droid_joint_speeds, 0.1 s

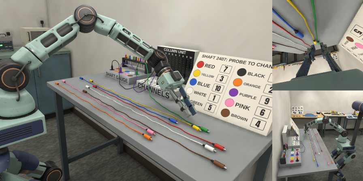R joints 2 52 -32 79 -35 45 -81, 562 -430 58, -7 -77 -63, 100 -8 0, 24. Torso joints 223. Base. Camera -111 -848 402, 63 70 -33, 75 -66 3

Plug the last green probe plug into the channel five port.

[0.12, 0.07, 0.03, -0.10, 0.01, -0.04, -0.05, 0.83, 0.000, 0.000, 0.000, 0.00]
